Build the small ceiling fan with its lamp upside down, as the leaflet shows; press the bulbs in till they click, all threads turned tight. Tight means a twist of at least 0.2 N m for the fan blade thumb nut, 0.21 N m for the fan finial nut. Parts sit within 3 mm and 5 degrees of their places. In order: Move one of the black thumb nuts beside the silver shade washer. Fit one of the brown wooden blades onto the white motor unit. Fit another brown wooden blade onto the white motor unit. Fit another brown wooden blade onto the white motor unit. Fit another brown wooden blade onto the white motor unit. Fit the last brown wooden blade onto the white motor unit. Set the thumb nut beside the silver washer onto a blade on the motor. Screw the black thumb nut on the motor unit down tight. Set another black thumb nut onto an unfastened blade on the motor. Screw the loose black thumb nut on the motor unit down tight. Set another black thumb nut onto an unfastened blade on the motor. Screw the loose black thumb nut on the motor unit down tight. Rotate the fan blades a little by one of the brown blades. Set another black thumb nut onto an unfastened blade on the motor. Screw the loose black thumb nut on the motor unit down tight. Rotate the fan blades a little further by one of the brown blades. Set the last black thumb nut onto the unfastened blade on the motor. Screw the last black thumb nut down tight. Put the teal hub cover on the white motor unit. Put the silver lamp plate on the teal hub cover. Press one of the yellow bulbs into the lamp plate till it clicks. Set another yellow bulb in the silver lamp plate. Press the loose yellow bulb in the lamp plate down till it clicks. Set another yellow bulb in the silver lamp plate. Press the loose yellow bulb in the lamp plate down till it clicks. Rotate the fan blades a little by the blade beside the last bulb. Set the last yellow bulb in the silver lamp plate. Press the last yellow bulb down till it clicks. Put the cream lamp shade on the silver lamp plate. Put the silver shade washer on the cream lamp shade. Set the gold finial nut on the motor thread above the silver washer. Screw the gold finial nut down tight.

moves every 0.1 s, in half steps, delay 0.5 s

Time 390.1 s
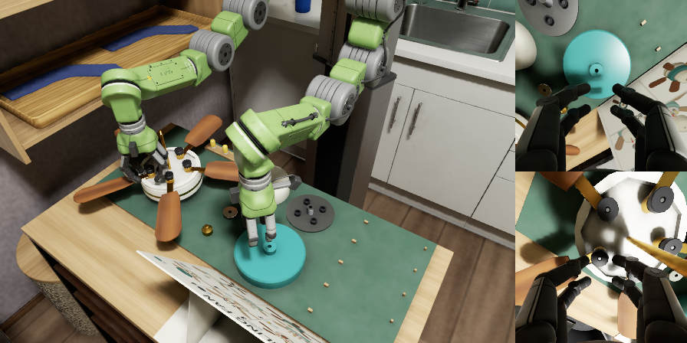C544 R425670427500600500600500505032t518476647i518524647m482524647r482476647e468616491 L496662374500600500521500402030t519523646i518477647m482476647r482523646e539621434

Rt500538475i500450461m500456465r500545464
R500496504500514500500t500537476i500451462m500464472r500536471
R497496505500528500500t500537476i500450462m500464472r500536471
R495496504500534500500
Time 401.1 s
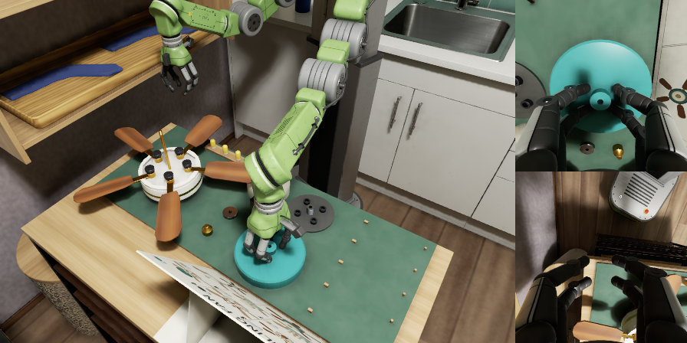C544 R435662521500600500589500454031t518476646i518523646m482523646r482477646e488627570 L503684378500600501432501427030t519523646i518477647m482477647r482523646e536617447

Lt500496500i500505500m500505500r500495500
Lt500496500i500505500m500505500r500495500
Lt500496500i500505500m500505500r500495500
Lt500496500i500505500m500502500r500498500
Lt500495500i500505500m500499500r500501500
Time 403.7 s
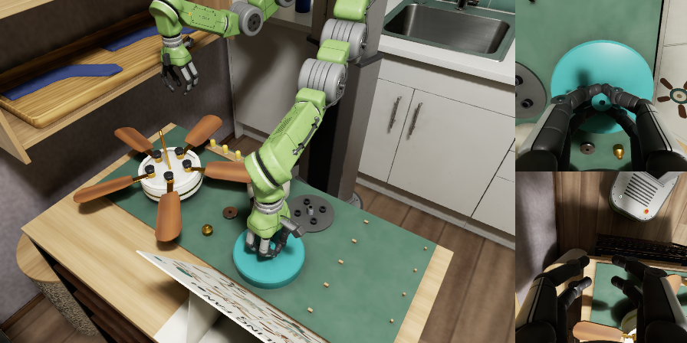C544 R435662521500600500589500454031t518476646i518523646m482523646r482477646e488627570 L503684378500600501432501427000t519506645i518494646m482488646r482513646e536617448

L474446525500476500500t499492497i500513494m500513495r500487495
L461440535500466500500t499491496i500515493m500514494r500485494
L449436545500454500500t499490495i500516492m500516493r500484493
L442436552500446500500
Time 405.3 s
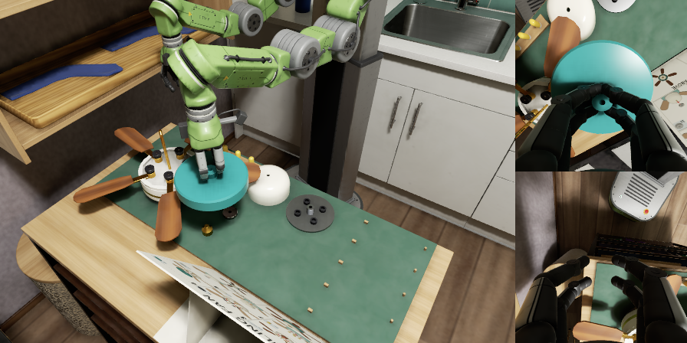C544 R435662521500600500589500454031t518476646i518523646m482523646r482477646e488627570 L469644405500600500532500405000t519506645i518494646m482489645r482512646e520605459

L492488509500490500500
hold
hold
L503498502
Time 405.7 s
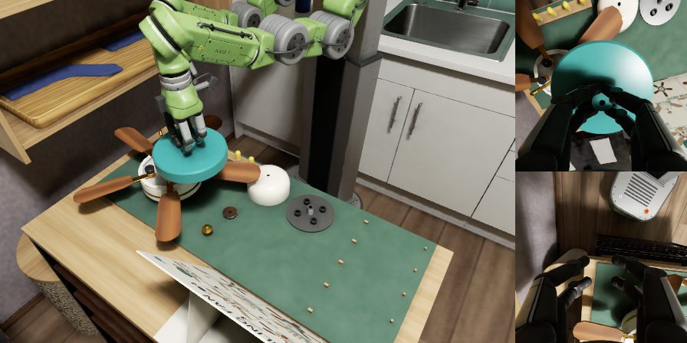C544 R434663521500600500589500454031t518476646i518523646m482523646r482477646e488627570 L458633415500600500562500422000t519506645i518494646m482489645r482512646e513597462

hold
hold
L503498502
L503500502
hold
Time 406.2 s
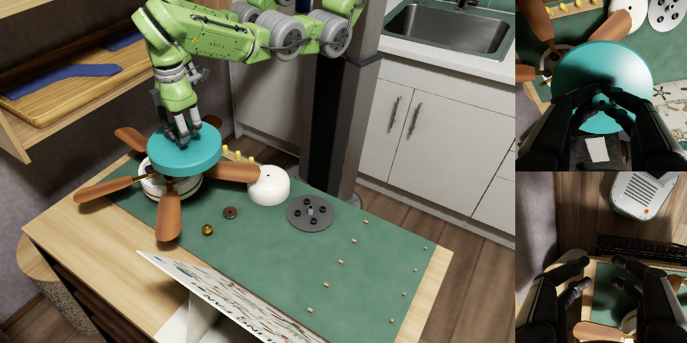C544 R435662521500600500589500454031t518476646i518523646m482523646r482477646e488627570 L456631416500600501568500426000t519506645i518494646m482489645r482512646e511595462

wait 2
L489498519
L474496538e484496516
L460496553e479490525
Re497502498 L453496563e477484528
L449496565499500502500
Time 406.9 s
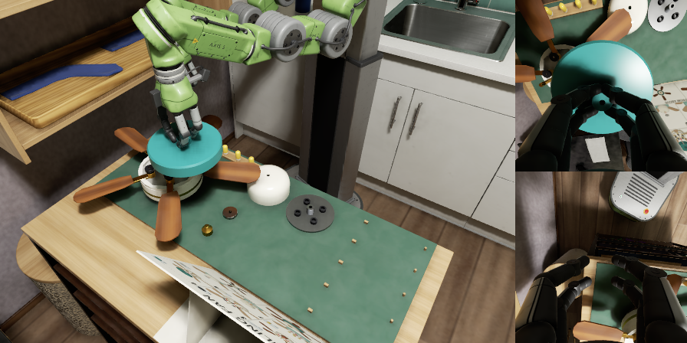C544 R434662521500600500589500454031t518476646i518523646m482523646r482477646e488627570 L456631416500600501567500426000t519506645i518494646m482489645r482512646e512595462

L449496565
L455500559
L462504550
L478520531
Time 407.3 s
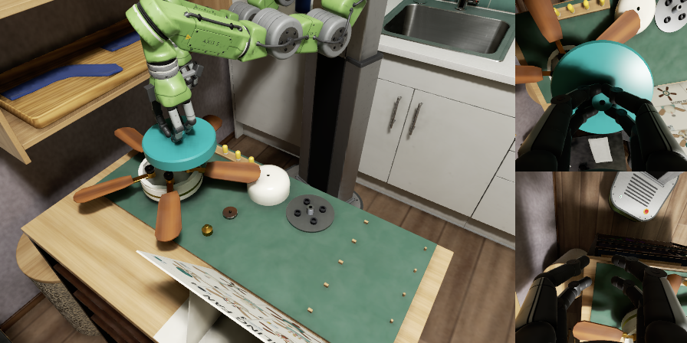C544 R435662521500600500589500454031t518476646i518523646m482523646r482477646e488627570 L451631422500600501567500426000t519506645i518494646m482489645r482512646e509594466

L492534514
L501538505
L503530502
L504518500
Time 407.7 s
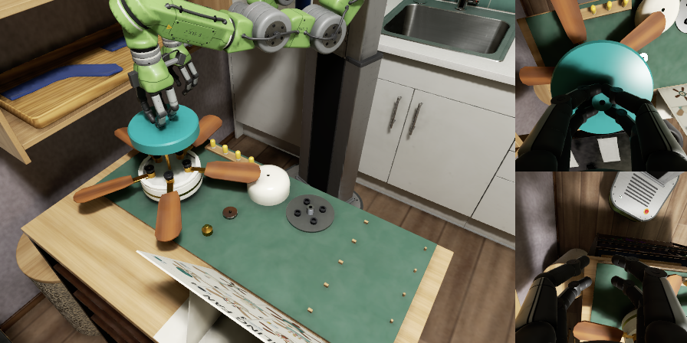C544 R434662521500600500589500454031t518476646i518523646m482523646r482477646e488628570 L439631436500600500567500426000t519506645i518494646m482489645r482512646e503593472

L502510501
hold
L503500502
hold
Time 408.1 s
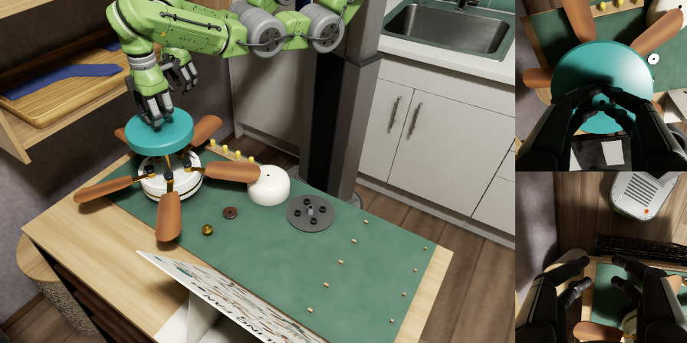C544 R434663521500600500589500454031t518476646i518523646m482523646r482477646e488628570 L436637440500600500567500426000t519506645i518494646m482489645r482512646e501599474

hold
L503510502
L503528502
L503546502
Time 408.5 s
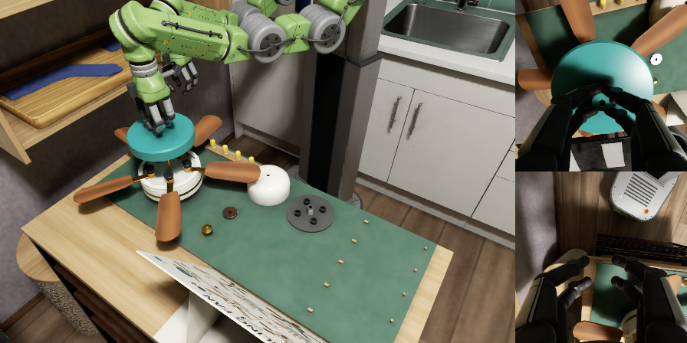C544 R434662521500600500589500454031t518476646i518523646m482523646r482477646e488628570 L436641440500600500567501426000t519506645i518494646m482489645r482512646e502601474

L502558504
L502562504
L503562502
L503556502
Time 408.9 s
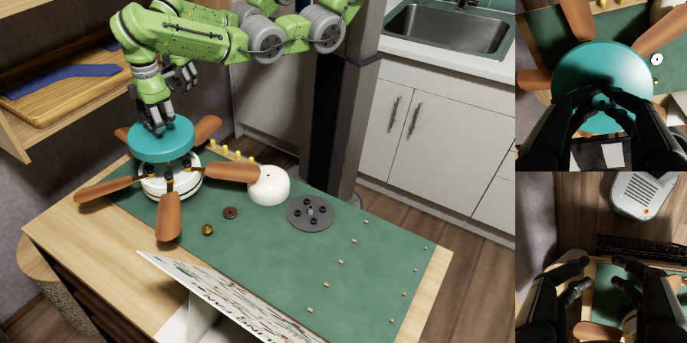C544 R434662521500600500589500454031t518476646i518523646m482523646r482477646e488627570 L436643440500600500567500426000t519506645i518494646m482489645r482512646e502602474

L503546502
L503530502
L503518502
Lt500497497i500508495m500509496r500490496
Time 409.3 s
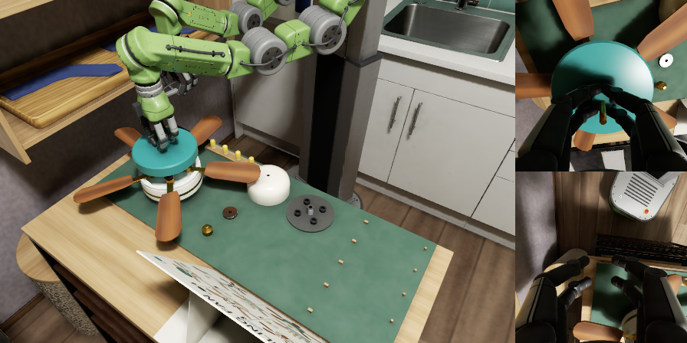C544 R434663521500600500589500454031t518476646i518523646m482523646r482477646e488628570 L436655440500600500567500426000t519506645i518494646m482489645r482512646e503610474

Lt500508500i500494499m500497499r500502499
Lt500516501i500484501m500489501r500510501
Lt499517502i500482502m500488501r500511501
Lt499514502i500486502m500490502r500510502
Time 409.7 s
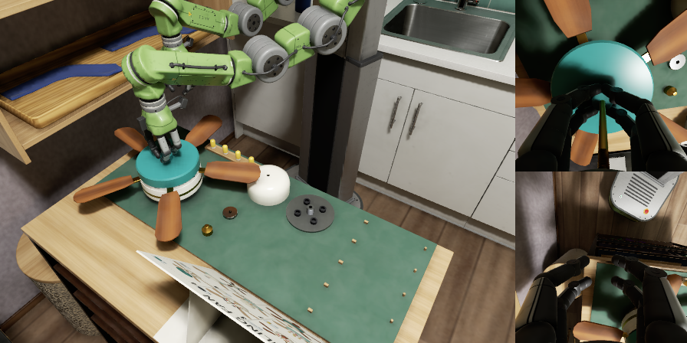C544 R434663521500600500589500454031t518476646i518523646m482523646r482477646e488628570 L436664440500600500567500426000t519506645i518494646m482489645r482512646e504615475

Lt499509501m500496501r500508501
Li500495500
Li500497500
Lt500496499i500506499m500506499r500495499
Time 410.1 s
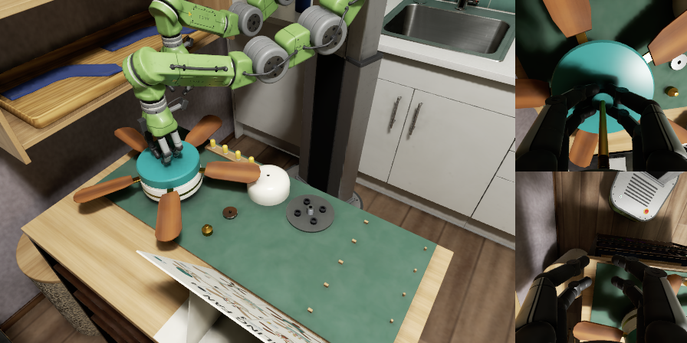C544 R434662521500600500589500454031t518476646i518523646m482523646r482477646e488628570 L436665440499600500567501426014t519516645i518486646m482483646r482517646e504616475

Lt501490497i500514496m500513496r500486496
Lt501485495i500521493m500519493r500480493
Li500515494m500514494r500483494
Lt500505502i500489503m500489503r500509503
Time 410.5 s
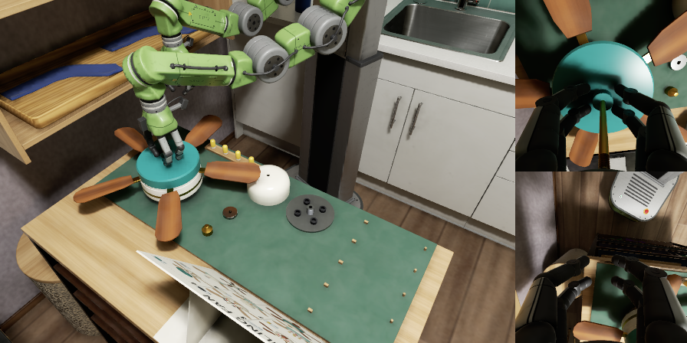C544 R434662521500600500589500454031t518476646i518523646m482523646r482477646e488628570 L436664440499600500567501426035t518527647i518476647m482477647r482525646e504616475

Lt500510504i500483505m500485504r500513504
L502496504t499510504i500482505m500484504r500514504
L503490502t500503502i500494502m500493502
L502478501t500499500i500501500m500500501r500501501
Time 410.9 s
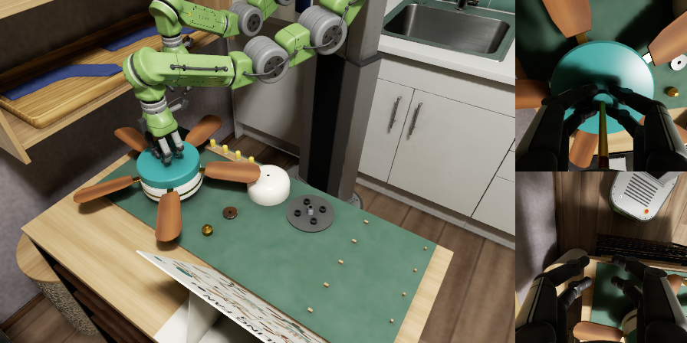C544 R434663521500600500589500454031t518476646i518523646m482523646r482477646e488628570 L436665440500600500567501426008t519515643i518491642m482488643r482514643e504616475

L501458498t500492497i500512496m500514496r500487496
L502438501t500482493i500527490m500529489r500471489
L503420502t500498500i500503500m500505499r500495499
L503406502t500506503i500491504m500491503r500508503
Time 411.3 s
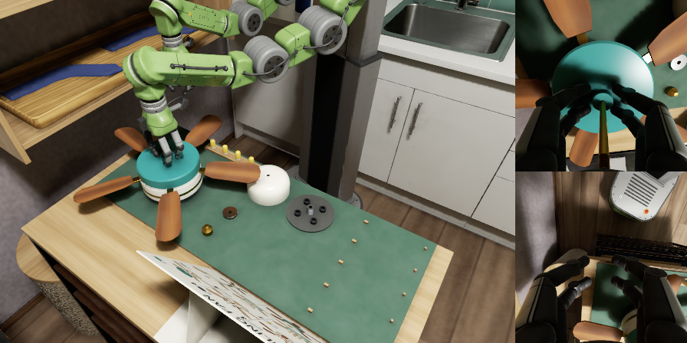C544 R435662521500600500589500454031t518476646i518523646m482523646r482477646e488627570 L436664440499600500567501426032t518524647i518476646m482475647r482524647e504616475

L506402501t500510504
L512410500498504499500i500492502
L526438494498508499500
L545466486500512500500
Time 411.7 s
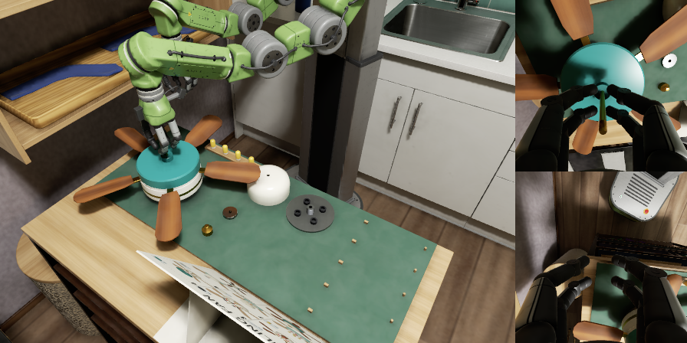C544 R434663521501600500589500454031t518476646i518523646m482523646r482477646e488627570 L436654440499600500567501426003t518512643i518492641m482492642r482508641e503612474

L569502480499520502500
L586528475498526503500
L597548472499528502500
L600556470499530502500
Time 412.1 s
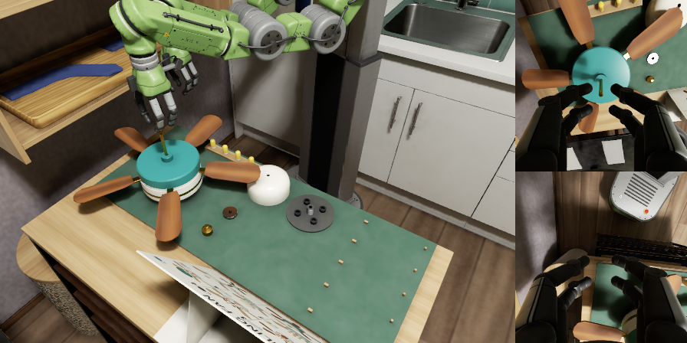C544 R434662521500600500589500454031t518476646i518523646m482523646r482477646e488627570 L437635440499600499566500425026t518521647i518479647m482479646r482521646e502600474

L600558470496530502500
L602560471496530502500
L602558471499532502500
L600558470499532502500
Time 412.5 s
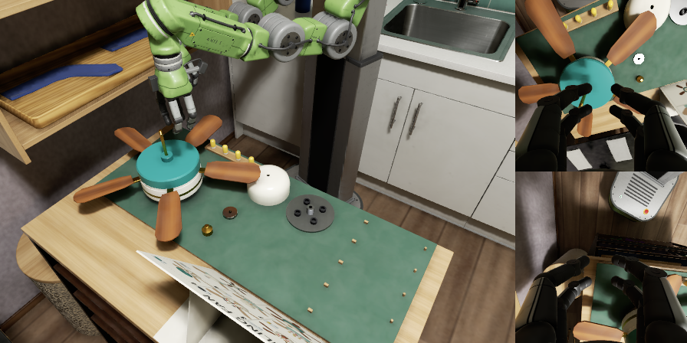C544 R434662521501600500589500454031t518476646i518523646m482523646r482477646e488627570 L452637435497600499553501415027t518521647i518478647m482479647r482521646e513601475

L600558470498530503500
L600558470498530503500
L600556470499530502500
L599556472501530503500
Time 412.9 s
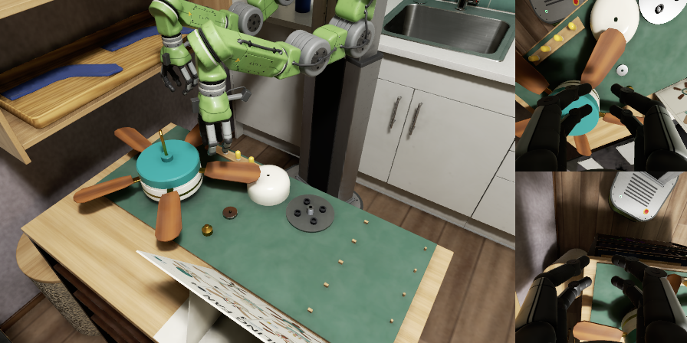C544 R435662521501600500589500454031t518476646i518523646m482523646r482477646e488627570 L474650428494600498533500406027t518521647i518478647m482479647r482521646e530614477

L599558472501530503500
L599556472499530502500
L588550475498526503500
L575542478498522503500
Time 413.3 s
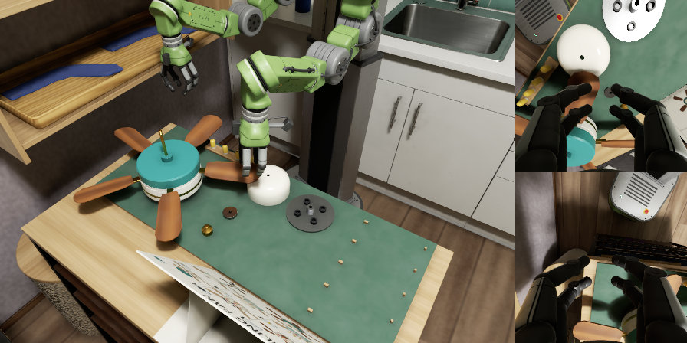C544 R435662521501600500589500454031t518476646i518523646m482523646r482477646e488627569 L495662421490599499510500401027t518521647i518478647m482479647r482521646e544623481

L555530485499516502500
L534518492500510500500
L517508498
hold
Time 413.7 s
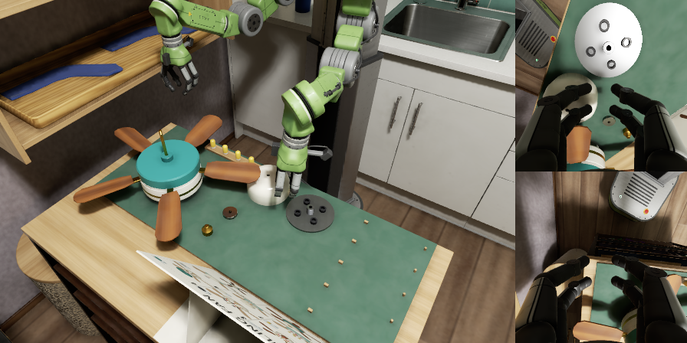C544 R435662521500600500589500454031t518476646i518523646m482523646r482477646e488628569 L516674415487599502488500401027t518521647i518478647m482479647r482521646e553628483

hold
hold
hold
hold
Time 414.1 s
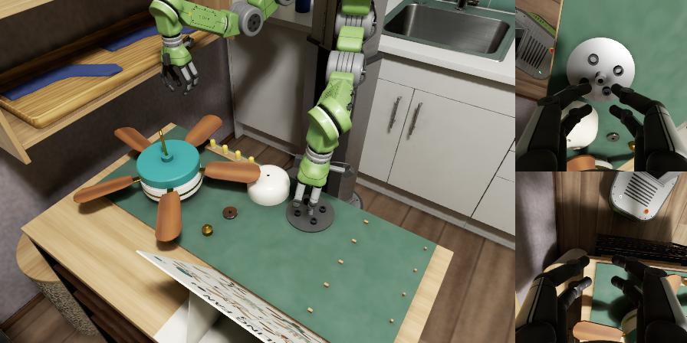C544 R435662521500600500589500454031t518476646i518523646m482523646r482477646e488628569 L526680412486599503477500403027t518521647i518478647m482479647r482521646e557630483

L500498500
hold
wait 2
L500504504
L500510504
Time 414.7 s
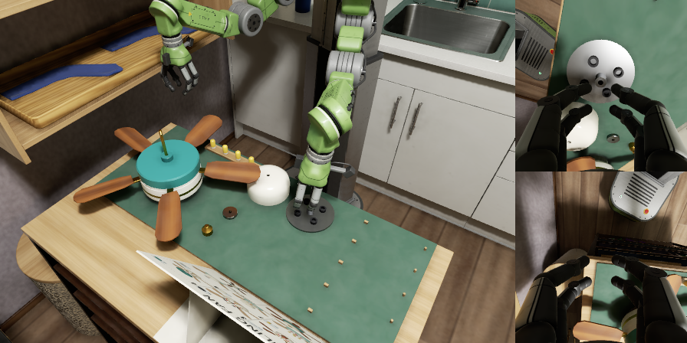C544 R435662521500600500589500454031t518476646i518523646m482523646r482477646e488628569 L526680412486599503477500403027t518521647i518478647m482479647r482521646e557630483

L500520504
L500528504
L501528503
L499518502
L501508503
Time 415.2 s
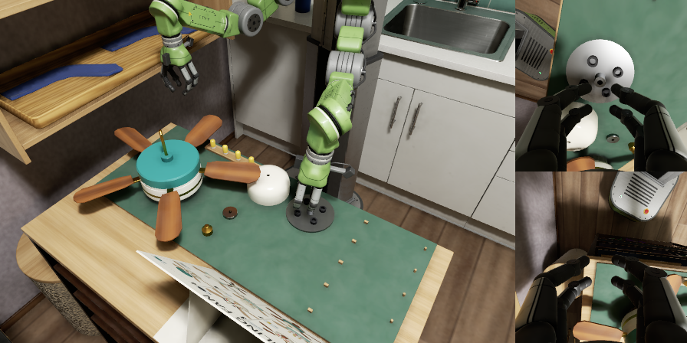C544 R435662521500600500589500454031t518476646i518523646m482523646r482477646e488628569 L526681412486599503477500403027t518521647i518478647m482479647r482521646e557630483

L501502503
hold
Lt500497500i500503500m500503500r500498500
Lt500495500i500505500m500505500r500496500
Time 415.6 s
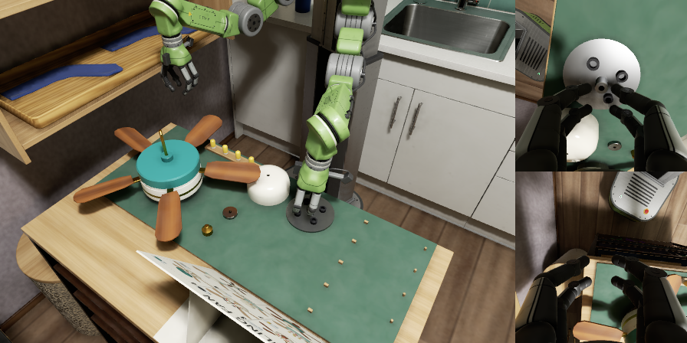C544 R435662521500600500589500454031t518476646i518523646m482523646r482477646e488628569 L526686412486599503477500403027t518521647i518478647m482479647r482521646e557632484

Lt500495500r500495500
Lt500495500i500505500m500505500r500495500
Lt500495500i500505500m500505500r500495500
Lt500499500i500502500m500505500r500495500
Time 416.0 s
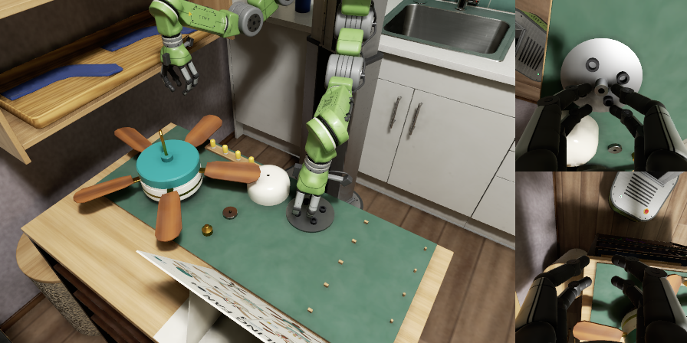C544 R435662521500600500589500454031t518476646i518523646m482523646r482477646e488628569 L526688412486599503478500403027t518521647i518478647m482479647r482521646e557633484

Li500500499m500505500r500495500
Li500500499m500505500r500495500
Lm500505500r500495500
Lm500505500r500495500
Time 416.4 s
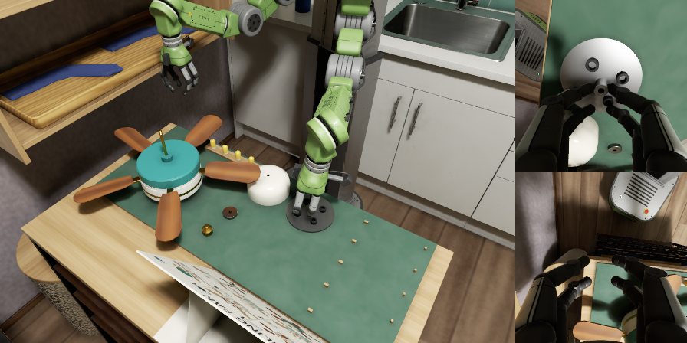C544 R435662521500600500589500454031t518476646i518523646m482523646r482477646e488628569 L526688412486599503477500403016t519516647i518483647m482484647r482516646e557633484

Lm500505500r500495500
Lt500496499i500504499m500504499r500497499
Lt500491496i500512495m500511494r500490494
Lt500486494i500520492m500518490r500482490
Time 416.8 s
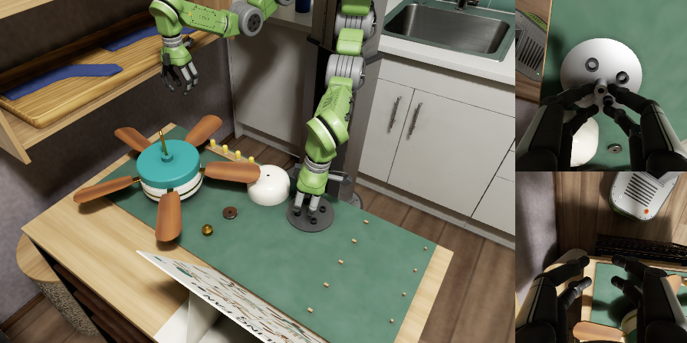C544 R435662521500600500589500454031t518476646i518523646m482523646r482477646e488628569 L526688412486599503477500403017t519516647i518483647m482490647r482510647e557633484

Lt500485493i500521490m500519488r500481489
Li500521491m500519490
hold
Lt500486494m500518490
hold
L502496501
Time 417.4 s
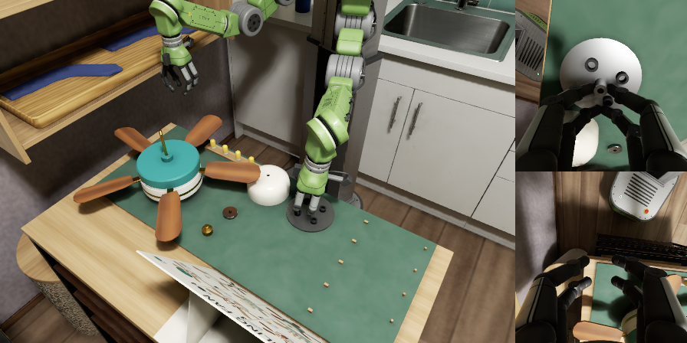C544 R435662521500600500589500454031t518476646i518523646m482523646r482477646e488628569 L526688412486599503477500403013t519513646i518484646m482495645r482506645e557633484

L502490501
L501482503
L500470504500502500500
L495456504500504500500
L484444507500514500500
L471436514500526500500
L453436522501544498500
L438440527501558498500
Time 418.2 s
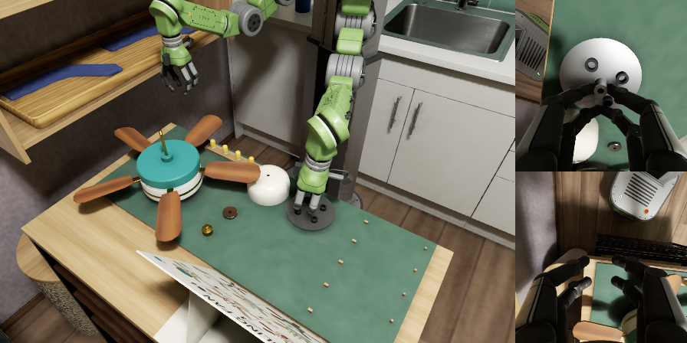C544 R435662521500600500589500454031t518476646i518523646m482523646r482477646e488628569 L526686412486599503477500403013t519513646i518484646m482495645r482506645e557632484

L428444530500566500500
L420446530499572502500e464464482
L418446534500574500500e458468481
L418446534500574500500
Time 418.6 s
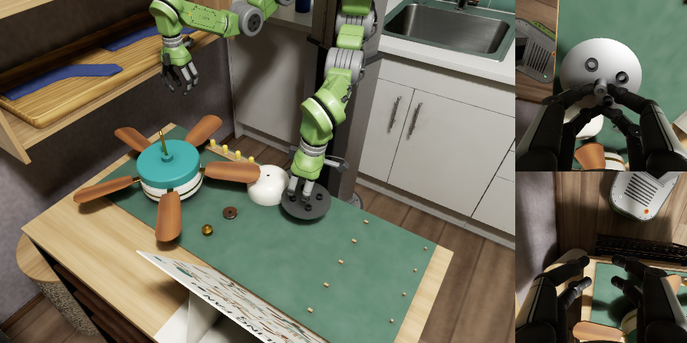C544 R435662521500600500589500454031t518476646i518523646m482523646r482477646e488628569 L521674414487599505464500407013t519513646i518484646m482495645r482506645e556627483

L418446534500574500500
L420446535502574501500
L420446535502574501500
L420446535499574502500e442456488
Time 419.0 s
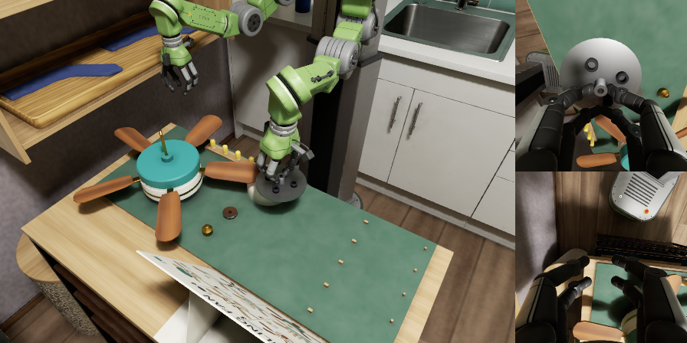C544 R435662521500600500589500454031t518476646i518523646m482523646r482477646e488628569 L505662420491599510423500436013t519513646i518484646m482495645r482506645e549619479

L418446534499574502500
L421448533499572502500
L429450531502564501500e443458495
L441458526502554501500
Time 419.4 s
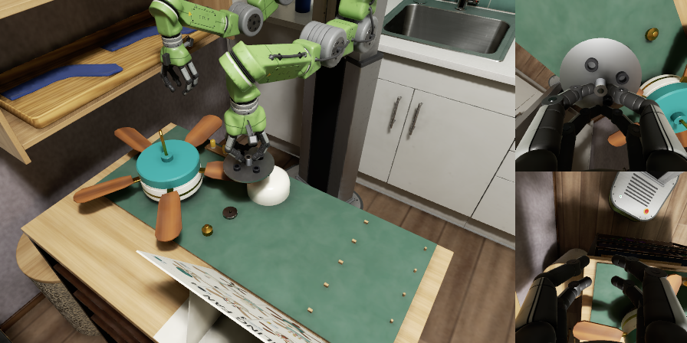C544 R435662521500600500589500454031t518476646i518523646m482523646r482477646e488627569 L488651427499599514401501487013t519513646i518484646m482495645r482506645e539607476

L457470519499540502500
L474480513499526502500
L492488507499512502500
L499494502499504502500
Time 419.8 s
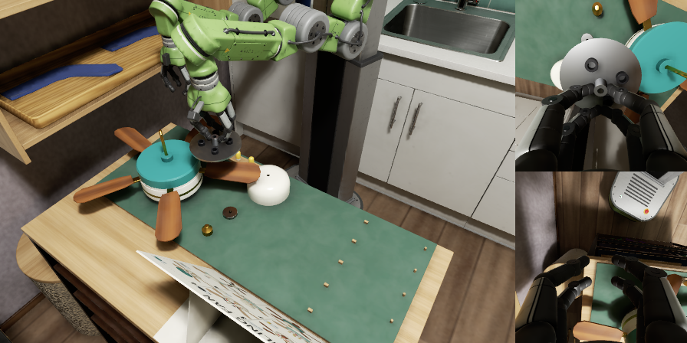C544 R434662521500600500589500454031t518476646i518523646m482523646r482477646e488627570 L470641434506599513408501540013t519513646i518484646m482495645r482506645e527596474

hold
hold
L483496506
L461496512
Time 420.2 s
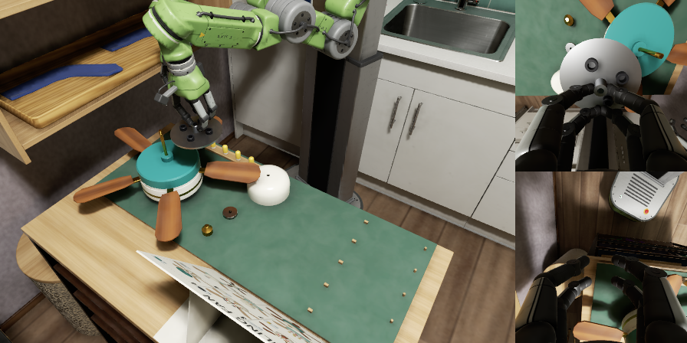C544 R434663521500600500589500454031t518476646i518523646m482523646r482477646e488627570 L462635438510599511422501563013t519513646i518484646m482495645r482506645e518590474

L441496515499500502500
L431496516
L428496517
L435496516501498503500
